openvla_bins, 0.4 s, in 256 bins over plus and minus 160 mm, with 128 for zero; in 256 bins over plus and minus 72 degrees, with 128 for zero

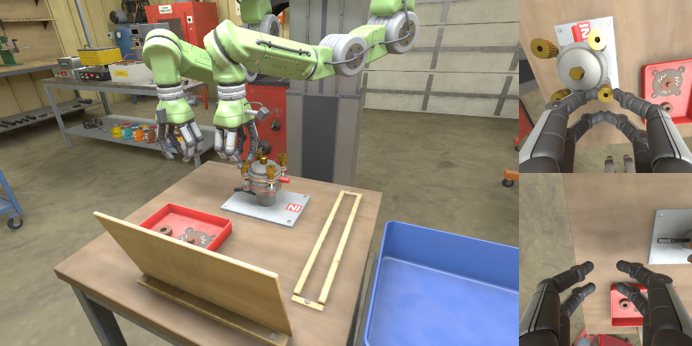R -204 -50 765, 5 88 47, 89 17 -42, 32, tips 18 -24 146, 18 24 147, -18 24 146, -18 -24 147. L -51 -32 696, 5 88 47, -59 41 -70, 16, tips 18 16 146, 18 -16 146, -18 -7 142, -18 4 142. Base. Camera 1251, -5 -88 -47

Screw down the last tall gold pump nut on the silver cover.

128 128 128 128 128 128 64 128 128 128 128 128 128 128 128 128 128 128 128 138 125 132 133 205 169 1 128 128 128 128 128 128 128 128 128 128 128 128 128 128 128
